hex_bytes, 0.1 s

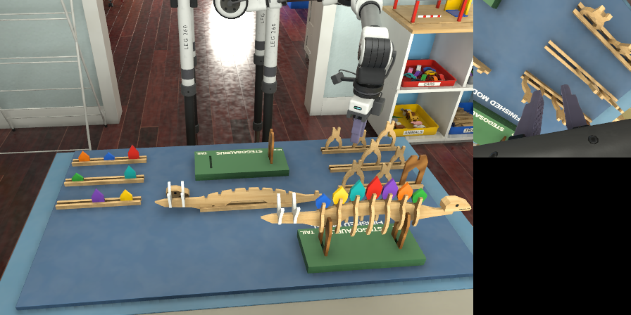R 316 586 906, 0 100 0, 52 0 85, 26. Base. Camera 739, 0 59 81, 100 -1 0

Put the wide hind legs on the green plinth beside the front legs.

73A8238177FF80571CC45800800800
